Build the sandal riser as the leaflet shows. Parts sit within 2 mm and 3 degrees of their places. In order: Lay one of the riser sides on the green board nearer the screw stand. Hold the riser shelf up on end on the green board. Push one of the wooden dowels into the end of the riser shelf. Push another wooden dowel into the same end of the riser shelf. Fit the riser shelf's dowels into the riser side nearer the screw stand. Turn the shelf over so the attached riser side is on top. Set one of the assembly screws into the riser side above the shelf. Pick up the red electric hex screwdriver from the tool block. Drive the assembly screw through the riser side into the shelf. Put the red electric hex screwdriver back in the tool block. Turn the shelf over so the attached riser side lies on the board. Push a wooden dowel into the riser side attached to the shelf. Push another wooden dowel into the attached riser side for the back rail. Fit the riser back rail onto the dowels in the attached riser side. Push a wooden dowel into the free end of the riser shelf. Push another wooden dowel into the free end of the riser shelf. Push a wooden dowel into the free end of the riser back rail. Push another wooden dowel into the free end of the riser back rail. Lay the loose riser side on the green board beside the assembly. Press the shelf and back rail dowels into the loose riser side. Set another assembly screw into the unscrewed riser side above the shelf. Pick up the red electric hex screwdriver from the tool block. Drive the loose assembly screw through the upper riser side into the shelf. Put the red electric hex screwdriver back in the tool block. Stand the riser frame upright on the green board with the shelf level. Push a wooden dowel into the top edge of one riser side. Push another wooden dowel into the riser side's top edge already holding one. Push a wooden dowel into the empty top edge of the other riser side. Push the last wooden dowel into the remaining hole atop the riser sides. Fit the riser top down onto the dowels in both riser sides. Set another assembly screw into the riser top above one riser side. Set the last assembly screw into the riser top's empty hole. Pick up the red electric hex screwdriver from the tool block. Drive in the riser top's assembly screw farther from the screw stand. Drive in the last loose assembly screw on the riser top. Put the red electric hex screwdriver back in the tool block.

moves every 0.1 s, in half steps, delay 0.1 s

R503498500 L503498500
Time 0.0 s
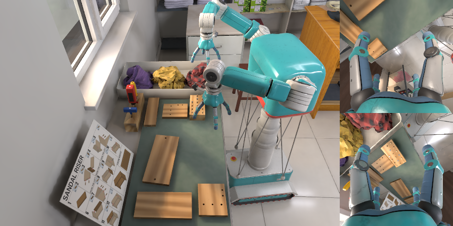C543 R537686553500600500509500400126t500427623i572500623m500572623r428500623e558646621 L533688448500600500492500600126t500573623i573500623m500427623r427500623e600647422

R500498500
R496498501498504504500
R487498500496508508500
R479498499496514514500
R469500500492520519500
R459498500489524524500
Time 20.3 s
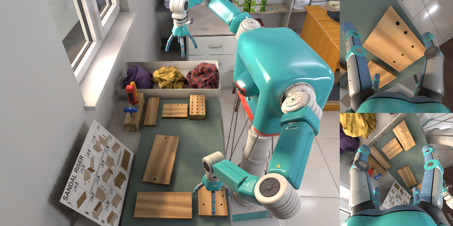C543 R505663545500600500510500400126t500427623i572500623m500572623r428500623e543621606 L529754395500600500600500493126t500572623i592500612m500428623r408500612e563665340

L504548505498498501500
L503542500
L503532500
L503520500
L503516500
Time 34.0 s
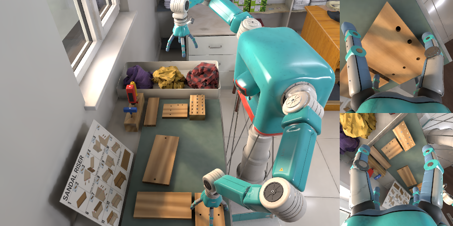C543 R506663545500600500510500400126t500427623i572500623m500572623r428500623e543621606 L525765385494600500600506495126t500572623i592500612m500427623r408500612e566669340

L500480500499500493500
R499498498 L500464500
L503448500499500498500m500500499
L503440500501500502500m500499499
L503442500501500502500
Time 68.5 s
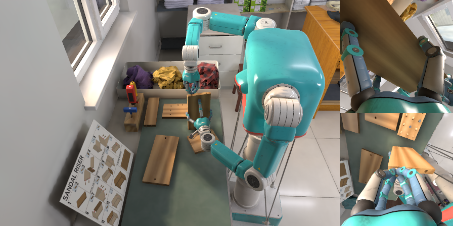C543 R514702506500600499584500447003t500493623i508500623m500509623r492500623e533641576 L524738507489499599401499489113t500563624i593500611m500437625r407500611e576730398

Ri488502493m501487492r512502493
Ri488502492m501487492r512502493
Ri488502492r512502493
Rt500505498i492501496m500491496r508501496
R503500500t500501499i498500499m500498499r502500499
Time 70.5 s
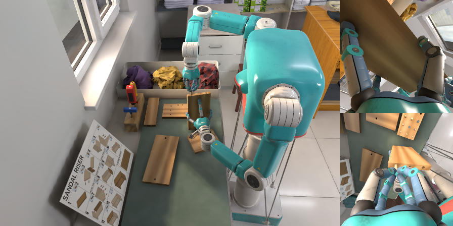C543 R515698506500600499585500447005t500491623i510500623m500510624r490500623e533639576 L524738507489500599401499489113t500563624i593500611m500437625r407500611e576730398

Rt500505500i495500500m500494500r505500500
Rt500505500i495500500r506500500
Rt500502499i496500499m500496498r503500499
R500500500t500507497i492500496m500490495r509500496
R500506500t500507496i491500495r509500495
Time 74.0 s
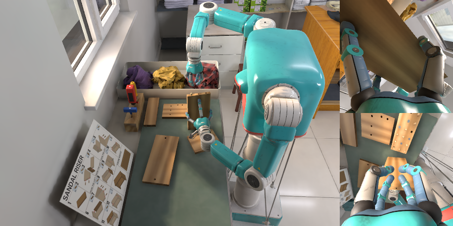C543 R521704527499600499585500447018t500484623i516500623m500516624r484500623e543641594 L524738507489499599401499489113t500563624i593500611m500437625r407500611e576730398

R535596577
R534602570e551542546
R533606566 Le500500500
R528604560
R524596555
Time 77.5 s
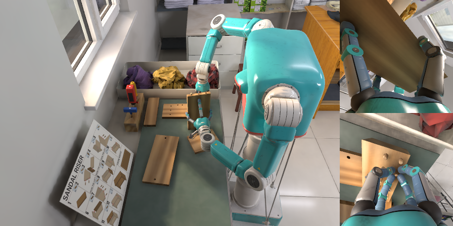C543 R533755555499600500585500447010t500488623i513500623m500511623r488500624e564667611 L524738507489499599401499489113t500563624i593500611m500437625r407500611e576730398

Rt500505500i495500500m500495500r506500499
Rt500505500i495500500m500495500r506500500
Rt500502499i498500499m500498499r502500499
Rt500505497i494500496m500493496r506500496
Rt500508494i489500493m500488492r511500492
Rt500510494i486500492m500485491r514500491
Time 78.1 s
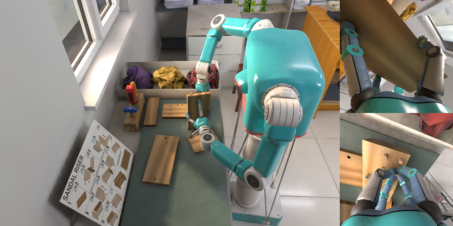C543 R533755555499600500585500447004t500491624i510500623m500509624r491500624e564667611 L524738507489499599401499489113t500563624i593500611m500437625r407500611e576730398

Ri487500493
Rm500487492r512500493
hold
hold
R500488500
R500476500
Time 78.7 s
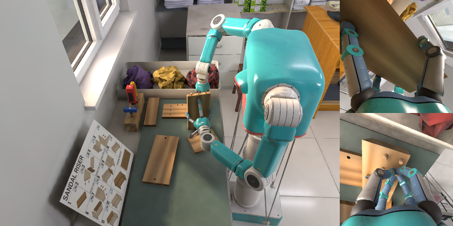C543 R533755555499600500585500447003t500492623i509500623m500508623r493500622e564667611 L524738507489499599401499489113t500563624i593500611m500437625r407500611e576730398

R500458497500498500500
R500440490500496500500
R497420477502488499500e483452498
R492404462502480499500e471444490
R493392447502472499500
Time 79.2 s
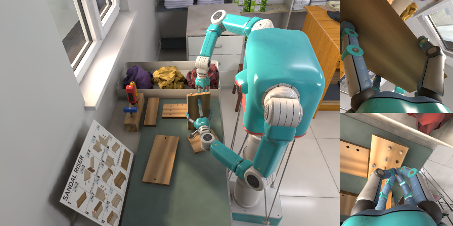C543 R532743553499600500587501451003t500492623i509500623m500508623r493500622e563659611 L524738507489499599401499489113t500563624i593500611m500437625r407500611e576730398

R495386437502466499500
R496386431502464499500
R497388427502462499500
R501392422502462499500e446442443
R504398417500460500500e447444435
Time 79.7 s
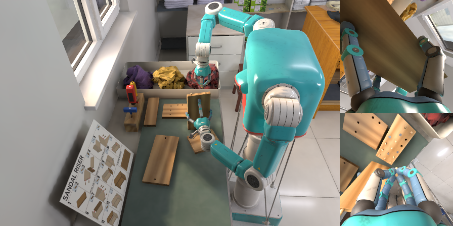C543 R531713536500600502598501480003t500492623i509500623m500508623r493500622e551645603 L524738507489499599401499489113t500563624i593500611m500437625r407500611e576730398

R506416410499458498500e447454429
R509438407496458498500e450472427
R509474420496466498500e458490433
R506506441497476500500
R505520468497486500500
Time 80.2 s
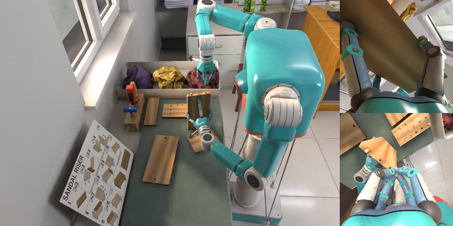C543 R533695513500600501599500516003t500492623i509500623m500508623r493500622e538634585 L524738507489499599401499489113t500563624i593500611m500437625r407500611e576730398

R503518487
R500512497
hold
hold
hold
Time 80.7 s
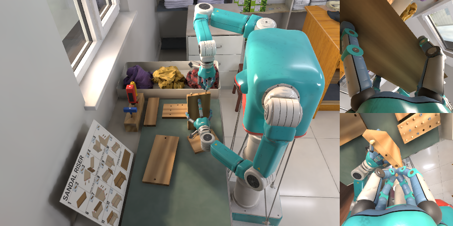C543 R533699508500600500597500522003t500492623i509500623m500508623r493500622e535637581 L524738507489499599401499489113t500563624i593500611m500437625r407500611e576730398

hold
hold
R501498502
hold
R501498502
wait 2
R502500499
R502504499
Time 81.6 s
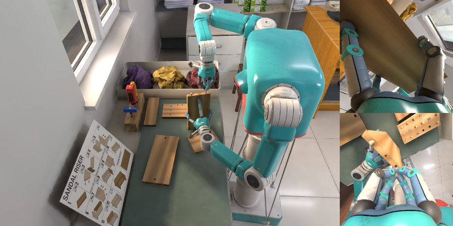C543 R533699509500600500597500522003t500492623i509500623m500508623r493500622e536637581 L524738507489499599401499489113t500563624i593500611m500437625r407500611e576730398

R500508500
R500510500
R502512499
R502512499
R500508500r511500494
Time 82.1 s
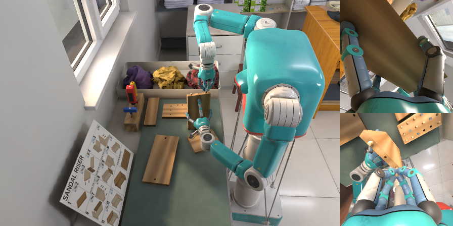C543 R533702509500600500597500522003t500492623i509500623m500508623r493500622e535639581 L524738507489499599401499489113t500563624i593500611m500437625r407500611e576730398

R503504500
R504504502
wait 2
R503502500t500507496i490500495m500490495r509500496
R503500500t500502499i497500499m500497499r503500499
R503494500t500499500i501500500m500501500r499500500
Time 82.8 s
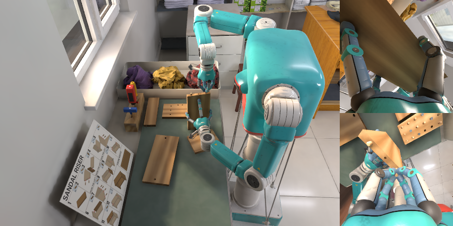C543 R533703509500600499597500522003t500492623i509500623m500508623r492500623e535640581 L524738507489499599401499489113t500563624i593500611m500437625r407500611e576730398

R503488500t500498500i502500500m500502500r498500500
R501482502t500497499i503500499m500503499r497500499
R500478500t500498499
R502480499t500498500i502500500m500503500r497500500
R500486500
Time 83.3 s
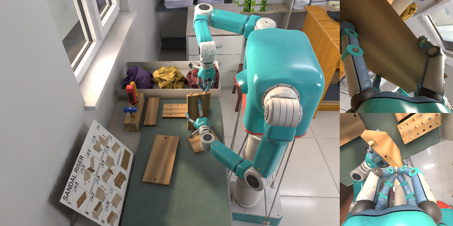C543 R533700509500600499597500522009t500488623i511500622m500511622r490500622e535638581 L524738507489499599401499489113t500563624i593500611m500437625r407500611e576730398

R500492500
hold
hold
Rt500504500i497500500m500497500r503500500
Rt500505500i496500500m500496500r504500500
Rt500505500i496500500r504500500
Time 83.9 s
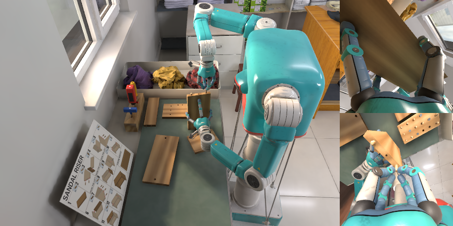C543 R533698509500600500597500522011t500488623i512500623m500512623r488500623e536637581 L524738507489499599401499489113t500563624i593500611m500437625r407500611e576730398

Rt500505500i495500500m500495500r505500500
Rt500505500i495500500m500496500r505500500
Rt500505500i495500500m500495500r505500500
Rt500503499
R501500502t500506497i492500496m500493497r508500496
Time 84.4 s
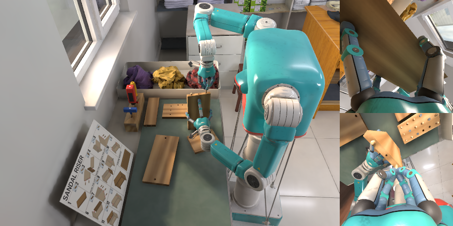C543 R533698509500600500597500522001t500493625i508500624m500508624r492500624e535637581 L524738507489499599401499489113t500563624i593500611m500437625r407500611e576730398

R501504502t500507496i491500495m500492496r509500495
R503514500
R503524500i492500496r508500496
R504536502
R507548505t500509495i491500495m500491495r511500494
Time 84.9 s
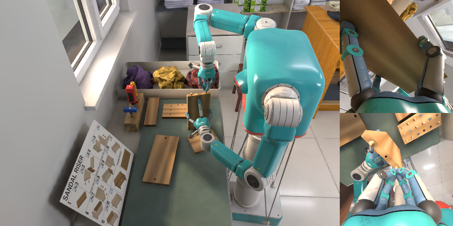C543 R533701509500600499597500522000t500494624i506500623m500506623r493500624e535639581 L524738507489499599401499489113t500563624i593500611m500437625r407500611e576730398

R507548505502500499500
R508544506i489500494m500489494
R508534506
R498496501500500500500 L498498501
hold
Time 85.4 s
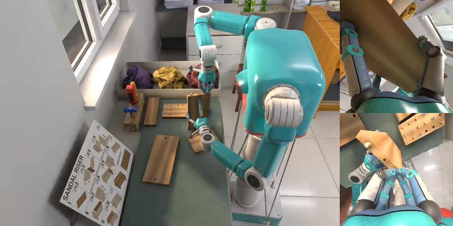C543 R533705509498600499597502522000t500493624i506500623m500507623r493500623e535641581 L524738507488499599401499488113t500563624i593500611m500437625r407500611e576730398

Rt500509496i491500496m500490495
Ri492500496
hold
Rt500505497i494500497m500494497r507500497
R501500502t500502498i498500499m500498499r502500499
R503494500t500494499i506500500m500505500r496500499
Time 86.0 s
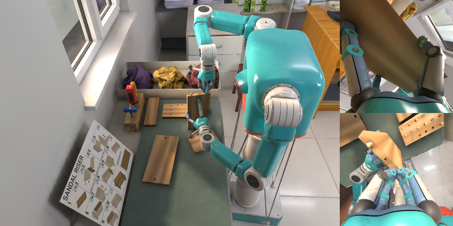C543 R533704509498600499597502523000t500494624i506500623m500507623r493500624e535641581 L524738507489499599401499489113t500563624i593500611m500437625r407500611e576730398

R502486499t500490499i509500500m500509500r491500499
R500480500t500492499
R500482500i506500500
R501486502
Rm500501500
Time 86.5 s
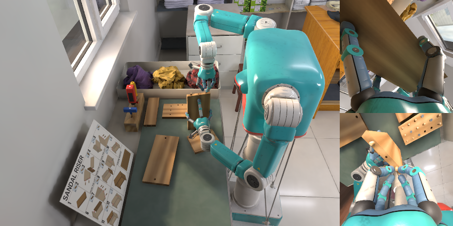C543 R533700509498600499597502523017t500485623i514500623m500515623r485500623e535639581 L524738507489499599401499489113t500563624i593500611m500437625r407500611e576730398

hold
R502498499
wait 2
R500488500
R501476502
R506460513499500496500
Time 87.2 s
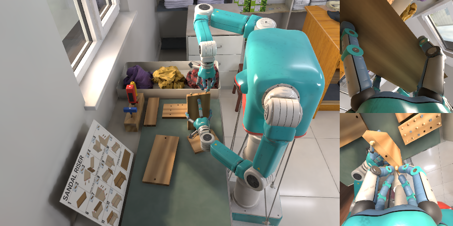C543 R533699509498600499597502523018t500484623i515500623m500515623r484500623e536638581 L524738507489499599401499489113t500563624i593500611m500437625r407500611e576730398

R514450530497500490500 L502496499
R524460558494498479500 L503488500
R532484580493498472500 L501478502
R536526585492498471500 L500462500496500493500
R538566575488496473500 L500454497493502485500
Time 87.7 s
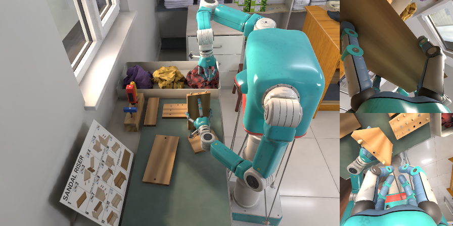C543 R538691520512599495597490523018t500484623i515500623m500516623r484500623e544635594 L524737507489500599401500489113t500563624i593500611m500437625r407500612e575729397

R533586553491496479500 L502456493487502475500e458486467
R529590536493496488500 L504466492482504466500
R530594524494496492500 L505470491479504458500
R535602518492494494500 L505472488474504449500
R534592513492494496500e523552512 L504474486469504443500
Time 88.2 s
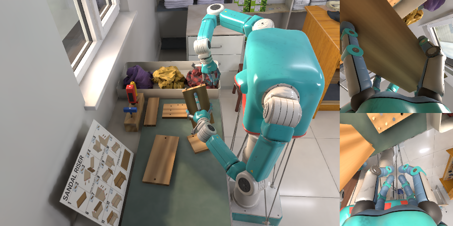C543 R546713534529595488593476528018t500484623i515500623m500516623r484500623e556651607 L525728505494516598403523490113t500563624i593500611m500437625r407500612e566727390

R528566508494496499500 L503476485468506441500t500456496m500559489r505500504
R518536503497498500500 L505476483468506441500
R509514498 L506478485466506443500
L506480485464508444500r506500505
L506482485464508444500
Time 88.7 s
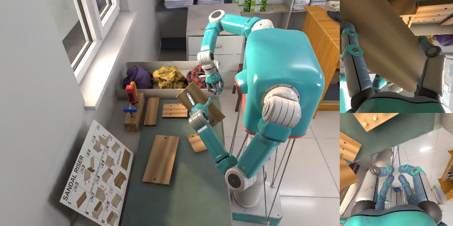C543 R552728535531594484591475533018t500484623i515500623m500516623r484500623e560660609 L526724501515544588426565480113t500563624i593500611m500437625r407500612e554724395

L507482484464506444500r507500505
L507484484463506445500
L507486484463508445500
L507490484461506446500
L506492482461506446500
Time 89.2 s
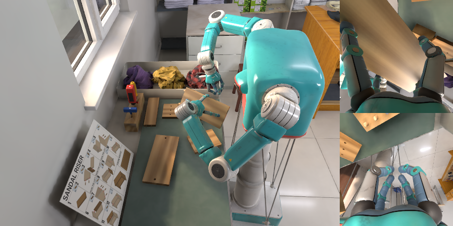C543 R552728535531594484591475532018t500484623i515500623m500516623r484500623e560660609 L529720496548556568464583457113t500563624i593500611m500437625r409500613e539717402

L508494481460506448500
L509496482461504449500
L510498484461504449500e470474511
L509500482460502448500e460464499
L508502481458500449500e457458491
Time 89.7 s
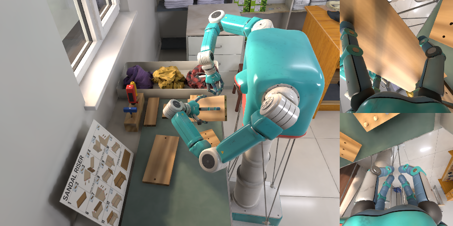C543 R552728535531594484591475532018t500484623i515500623m500516623r484500623e560660609 L531720491576546545500570428113t500563624i593500611m500437625r409500613e530711408

L508506481458500449500e461460493
L509508480461500449500e467466498
L510510481461498449500e474472500
L509512482459496450500e481478502
L507516484463496455500e487484506
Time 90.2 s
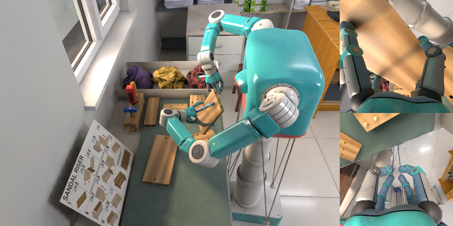C543 R552728535531594484591475532018t500484623i515500623m500516623r484500623e560660609 L534722485593520531524530408113t500563624i593500611m500437625r409500613e521701406

L508520488472498463500e495494509
L506520492483498476500e499498511
L505516496491500489500e499498508
L503510497497500497500e498498507
hold
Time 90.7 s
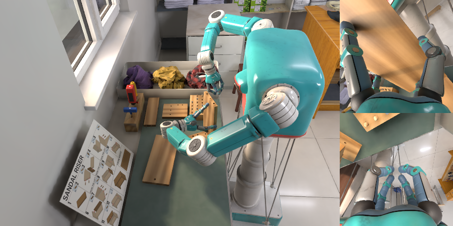C543 R552728535531594484591475532018t500484623i515500623m500516623r484500623e560660609 L535727482595500531531500405113t500563624i593500611m500437625r409500613e519699409

hold
hold
L500498500
L500502500501498502500
L499504498
R503498500 L499502498501498502500
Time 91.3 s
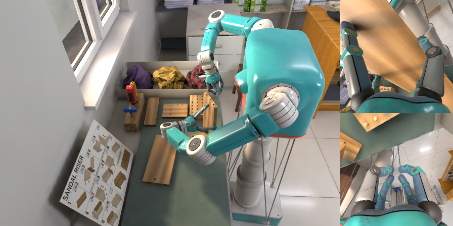C543 R552728535531594484591475532018t500484623i515500623m500516623r484500623e560660609 L534729482595500531531500405113t500563624i593500611m500437625r409500613e519699409

L500500500501500502500
hold
hold
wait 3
L503494500
hold
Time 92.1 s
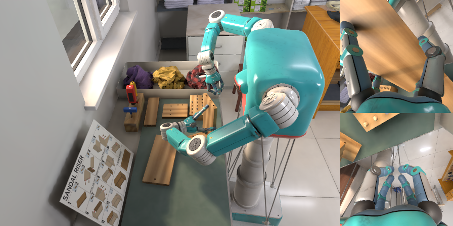C543 R552728535531594484591475532018t500484623i515500623m500516623r484500623e560660609 L534729482595501532532501405113t500563624i593500611m500437625r409500613e519699409

hold
hold
L502500499
L502504496
L502508496
L503510497
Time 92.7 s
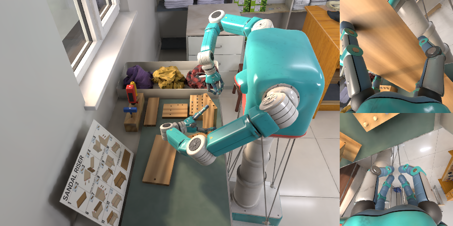C543 R552728535531594484591475532018t500484623i515500623m500516623r484500623e560660609 L534730482595501532532501405113t500563624i593500611m500437625r409500613e519699409

L503512497
L502512499
L502508499
hold
L503508497
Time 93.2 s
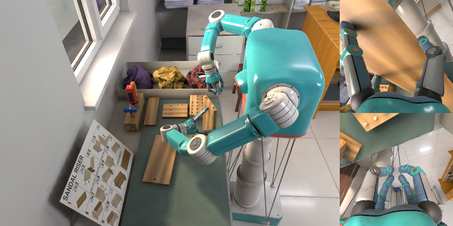C543 R552728535531594484591475532018t500484623i515500623m500516623r484500623e560660609 L534733482595500532532501405113t500563624i594500611m500436625r409500613e520700411

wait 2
L503508497
L503510497
L505514496
L503518495
L502512496
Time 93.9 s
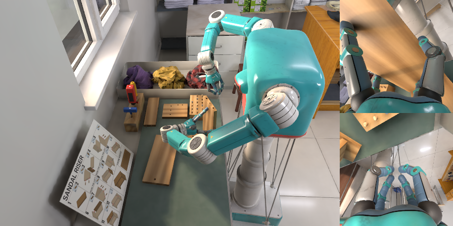C543 R552728535531594484591475532018t500484623i515500623m500516623r484500623e560660609 L534734482595500532532501405113t500563624i594500611m500436625r410500614e520700412

L505512496
hold
L502510496
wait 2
R489496512503500503500 L503508497t500467500i496500503m500547497r502500502
R477496526504500507500 L502506499t500489502i499500501m500516503r501500501
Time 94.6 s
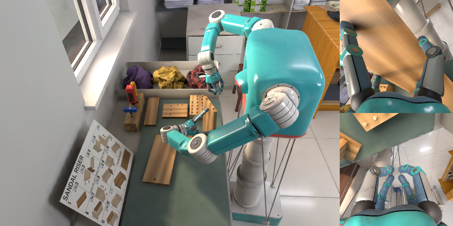C543 R552728535531594484591475532018t500484623i515500623m500516623r484500623e560660609 L534734482595500532532501405113t500563624i594500611m500436625r410500614e520700412

R460496546506500513500 L502502499t500501500i500500501m500499500r500500501
R444494564509500521500 L499498498500500500500t500502500m500498500
R431492577512500524500 L489498496t500503500i499500500m500497500
R429492584513500525500 L478496492t500503500
R432494581512500524500 L464496488t500508499i502500498m500497500r496500497
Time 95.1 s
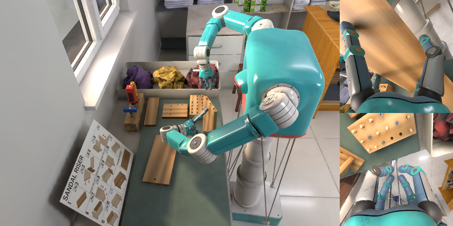C543 R540728549517598491594486531018t500484623i515500623m500516623r484500623e566654614 L533734481595501532532501405120t500566624i593500612m500433625r411500614e520700412

R437494572512500521500 L457498486t500506499m500497499
R453494554510500515500 L464498488i506500495m500497499
R471496534506500511500 L477496491i506500495m500497499r496500497
R487496516 Li503500497r496500497
Li502500498
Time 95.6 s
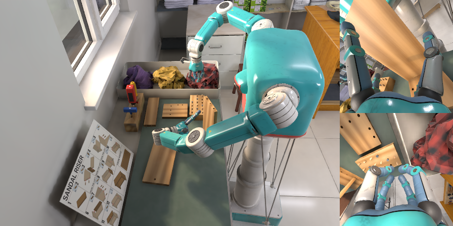C543 R524727566501600500595499530018t500484623i515500623m500516623r484500623e571651617 L524734479595500532532501405126t500573623i594500610m500429624r407500612e519697418

hold
L502498499
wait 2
R504498499
L500500500
R503498497
